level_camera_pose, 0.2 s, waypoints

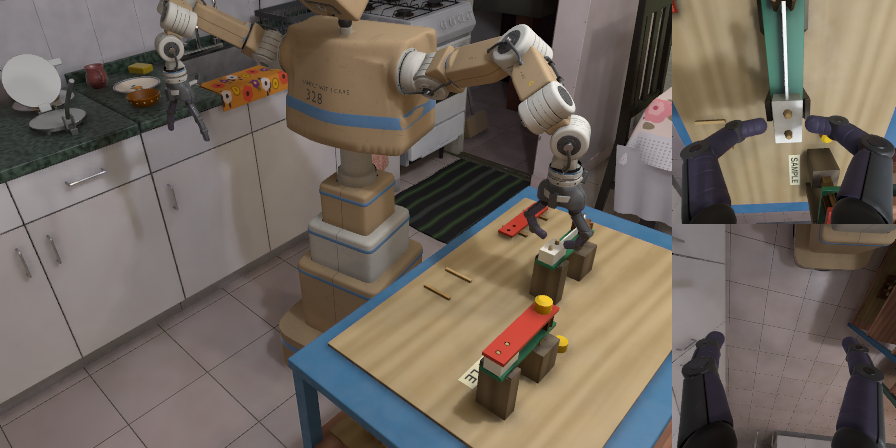R -454 613 1454, 0 100 0, 81 0 -59, 126, tips 0 -74 146, 0 74 147. L 404 683 933, 2 100 1, 69 -1 -73, 37, tips 0 29 130, 0 -25 130. Base. Camera 1630, -3 55 84, 100 6 0
R387653614500600500581500441126t500500500i500500500 L601671483502600501569499427037t500500500i500500500 B500500500

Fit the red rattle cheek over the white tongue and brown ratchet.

R387653613500600500581500441126 L601667489502600501569499427048t500504500i500493501
